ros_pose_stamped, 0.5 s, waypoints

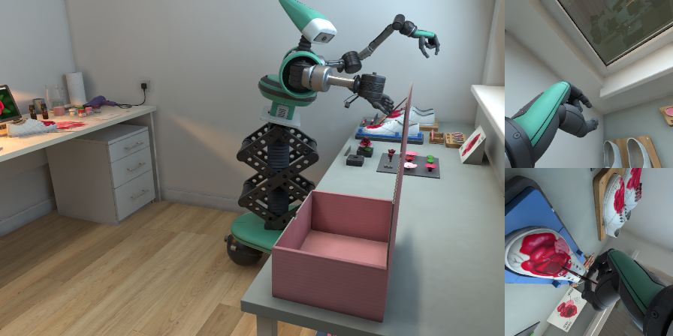R 495 -54 103, 55 -69 -47, 62 71 -32, 0, tips 17 35 107, 19 53 108, 6 44 66, -10 42 59, -21 40 54. L 699 126 365, 35 0 -94, -94 1 -35, 13, tips 15 -27 124, 15 -67 125, 6 -43 74, -10 -40 66, -21 -39 60. Base. Camera 51 -1978 519, -10 94 -34, 99 10 -2
right_pose: {position: {x: 0.4946, y: -0.0538, z: 0.1029}, orientation: {x: 0.224, y: 0.826, z: -0.307, w: 0.416}}
right_gripper: {position: 0.0000}
right_thumb: {thumb_x: 0.0172, thumb_y: 0.0354, thumb_z: 0.1067}
right_index: {index_x: 0.0195, index_y: 0.0529, index_z: 0.1085}
right_middle: {middle_x: 0.0064, middle_y: 0.0440, middle_z: 0.0665}
right_ring: {ring_x: -0.0101, ring_y: 0.0416, ring_z: 0.0593}
right_little: {little_x: -0.0213, little_y: 0.0400, little_z: 0.0537}
left_pose: {position: {x: 0.6990, y: 0.1260, z: 0.3651}, orientation: {x: -0.691, y: 0.701, z: -0.123, w: 0.127}}
left_gripper: {position: 0.0135}
left_thumb: {thumb_x: 0.0153, thumb_y: -0.0266, thumb_z: 0.1238}
left_index: {index_x: 0.0151, index_y: -0.0666, index_z: 0.1253}
left_middle: {middle_x: 0.0064, middle_y: -0.0434, middle_z: 0.0738}
left_ring: {ring_x: -0.0099, ring_y: -0.0400, ring_z: 0.0662}
left_little: {little_x: -0.0211, little_y: -0.0393, little_z: 0.0595}
base: {forward: 0.0000, left: 0.0000, turn_left: 0.000}

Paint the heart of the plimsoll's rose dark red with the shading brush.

right_pose: {position: {x: 0.4792, y: -0.0487, z: 0.0986}, orientation: {x: 0.223, y: 0.826, z: -0.307, w: 0.416}}
right_thumb: {thumb_x: 0.0180, thumb_y: 0.0382, thumb_z: 0.1057}
right_index: {index_x: 0.0200, index_y: 0.0494, index_z: 0.1062}
right_middle: {middle_x: 0.0064, middle_y: 0.0443, middle_z: 0.0663}
right_ring: {ring_x: -0.0103, ring_y: 0.0417, ring_z: 0.0592}
right_little: {little_x: -0.0212, little_y: 0.0408, little_z: 0.0530}
left_pose: {position: {x: 0.6990, y: 0.1260, z: 0.3650}, orientation: {x: -0.691, y: 0.701, z: -0.123, w: 0.127}}
left_gripper: {position: 0.0137}
left_thumb: {thumb_x: 0.0153, thumb_y: -0.0267, thumb_z: 0.1238}
left_index: {index_x: 0.0148, index_y: -0.0668, index_z: 0.1257}
left_middle: {middle_x: 0.0064, middle_y: -0.0436, middle_z: 0.0732}
left_ring: {ring_x: -0.0099, ring_y: -0.0399, ring_z: 0.0662}
left_little: {little_x: -0.0216, little_y: -0.0393, little_z: 0.0594}
base: {forward: 0.0000, left: -0.0001, turn_left: 0.000}
